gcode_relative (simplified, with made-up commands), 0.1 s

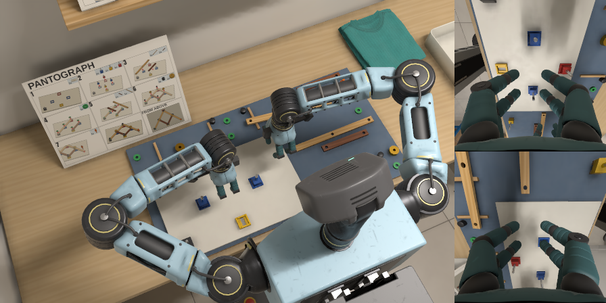R 412 -65 941, 0 0 -100, -100 -1 0, 31, tips 19 -24 131, 19 24 131, -19 23 131, -19 -23 131. L 357 128 967, 1 -4 -100, 100 0 1, 33, tips 19 25 131, 19 -25 131, -19 -24 131, -19 24 131. Base. Camera -139 309 2242, 41 -16 -90, -39 -92 -1

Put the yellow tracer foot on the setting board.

T1 G91 G1 X9.2 Y-22.5 Z2.8 A0.0 B0.0 C0.0 S31.2
T2 G91 G1 X-6.1 Y-22.1 Z-3.1 A-0.5 B0.2 C0.0 S32.8
